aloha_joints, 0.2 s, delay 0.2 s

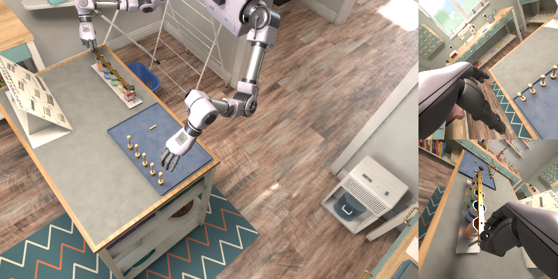R joints 36 34 59 65 -95 -81, 536 -471 132, 0 0 -100, 37 93 0, 23, tips 15 28 124, 22 66 125, 5 66 125, -11 40 63, -27 38 57. L joints 32 28 98 28 -92 4, 593 425 293, 0 0 -100, -100 0 0, 96, tips 15 12 123, 26 -105 124, 5 -106 125, -16 -106 122, -40 -102 103. Torso joints 784. Base. Camera 930 944 1292, -40 -42 -82, -80 59 9
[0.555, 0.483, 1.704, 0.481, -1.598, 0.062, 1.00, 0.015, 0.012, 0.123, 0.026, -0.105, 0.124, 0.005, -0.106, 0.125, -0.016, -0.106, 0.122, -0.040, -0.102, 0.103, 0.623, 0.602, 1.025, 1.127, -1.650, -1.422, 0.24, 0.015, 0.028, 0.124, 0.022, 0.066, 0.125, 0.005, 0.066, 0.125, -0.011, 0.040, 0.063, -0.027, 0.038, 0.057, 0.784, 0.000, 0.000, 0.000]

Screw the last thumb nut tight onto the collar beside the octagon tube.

[0.555, 0.483, 1.704, 0.481, -1.598, 0.062, 1.00, 0.015, 0.012, 0.123, 0.026, -0.105, 0.124, 0.005, -0.106, 0.125, -0.016, -0.106, 0.122, -0.040, -0.102, 0.103, 0.293, 0.665, 1.471, 0.995, -1.246, -0.585, 0.09, 0.016, 0.041, 0.120, 0.021, 0.059, 0.124, 0.005, 0.061, 0.122, -0.011, 0.040, 0.058, -0.027, 0.038, 0.054, 0.784, 0.000, 0.000, 0.000]
